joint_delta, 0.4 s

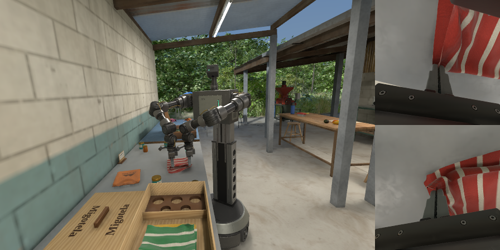R joints 87 13 -123 92 -57 -3 38, 494 -132 54, -1 0 -100, -75 -66 1, 2. L joints 79 -7 -112 89 -70 -10 138, 410 -34 55, 0 0 -100, -75 -66 0, 2. Torso joints 820. Base. Camera 1416 734 602, -78 -60 -19, -60 80 -5

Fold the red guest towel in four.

R492495498485504500492502 L493503494492507496490503 B500500500
